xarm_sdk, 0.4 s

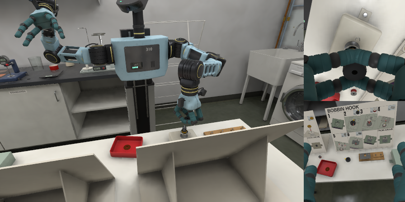R 316 -405 444, 86 1 -51, -7 -99 -14, 112, tips 19 -66 131, 19 66 131, -19 66 131, -19 -66 131. L 533 84 103, 0 1 -100, 94 35 0, 0, tips 19 3 109, 19 -3 108, -19 -4 108, -19 4 108. Base. Camera 1021 -173 485, -87 20 -46, 25 97 -4
right.set_servo_cartesian([316.1, -404.5, 444.4, -164.9, -57.9, -16.8])
right.set_gripper_position(850)
right.move_thumb(18.6, -65.8, 131.2)
right.move_index(18.6, 65.7, 131.2)
right.move_middle(-18.6, 65.7, 131.2)
right.move_ring(-18.6, -65.7, 131.2)
left.set_servo_cartesian([533.2, 84.0, 103.2, 179.7, -0.6, 110.3])
left.set_gripper_position(0)
left.move_thumb(18.6, 3.4, 108.6)
left.move_index(18.6, -3.1, 108.0)
left.move_middle(-18.6, -3.8, 108.4)
left.move_ring(-18.6, 3.8, 108.3)
base.move(0.0, 0.0, 0.0)

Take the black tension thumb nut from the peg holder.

right.set_servo_cartesian([316.1, -404.0, 444.6, -165.0, -57.9, -16.7])
left.set_servo_cartesian([532.9, 72.2, 90.2, 179.9, -0.2, 158.1])
left.move_thumb(18.6, 1.4, 106.6)
left.move_index(18.6, 0.8, 105.5)
left.move_middle(-18.6, 0.2, 106.2)
left.move_ring(-18.6, -0.2, 106.1)
base.move(-0.1, 0.0, 0.0)
